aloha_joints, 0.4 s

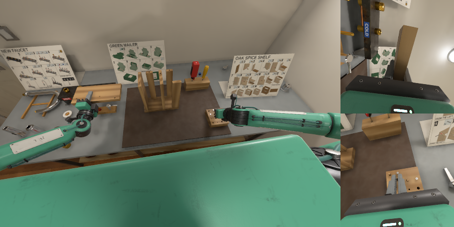R joints 43 78 -85 129 8 -51 -95, 472 -366 99, 66 0 -75, -1 -100 -1, 6. L joints 45 70 -84 115 -50 -55 30, 614 368 210, 100 -1 -1, 1 -1 100, 18. Torso joints 790. Base. Head -9 58. Camera 122 -10 707, 52 -8 -85, -15 -99 0
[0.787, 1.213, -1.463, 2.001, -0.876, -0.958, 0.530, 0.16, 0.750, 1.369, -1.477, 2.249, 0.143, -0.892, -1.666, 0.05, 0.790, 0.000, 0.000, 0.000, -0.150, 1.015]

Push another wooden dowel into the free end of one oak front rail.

[0.786, 1.213, -1.462, 2.002, -0.878, -0.959, 0.535, 0.00, 0.876, 1.469, -1.390, 2.380, 0.411, -0.933, -1.856, 0.00, 0.791, 0.000, 0.000, 0.000, -0.149, 1.015]
